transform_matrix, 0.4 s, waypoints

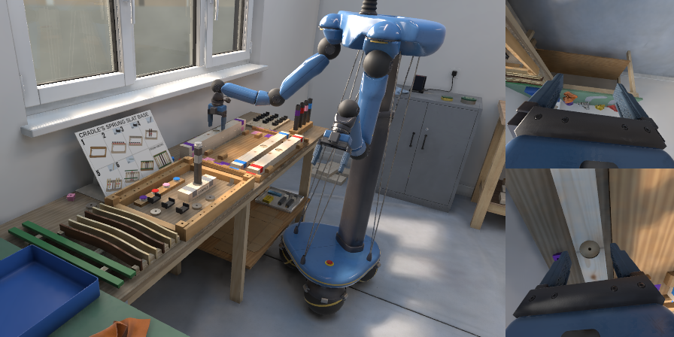R 597 -428 94, 0 0 -100, -72 70 0, 74. L 387 474 241, 44 38 -81, -64 76 0, 94. Base. Camera 1054 1607 790, -29 -86 -41, -95 29 7
right matrix: -0.698 -0.716 -0.001 0.597 -0.716 0.698 -0.005 -0.428 0.004 -0.002 -1.000 0.094; gripper: 0.074
left matrix: -0.623 -0.644 0.444 0.387 -0.523 0.765 0.377 0.474 -0.582 0.003 -0.813 0.241; gripper: 0.094
base: 0.000 0.000 0.000

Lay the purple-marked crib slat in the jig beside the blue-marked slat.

right matrix: -0.698 -0.716 -0.001 0.598 -0.716 0.698 -0.005 -0.427 0.004 -0.002 -1.000 0.054
left matrix: -0.623 -0.644 0.444 0.387 -0.523 0.765 0.377 0.474 -0.582 0.002 -0.813 0.241
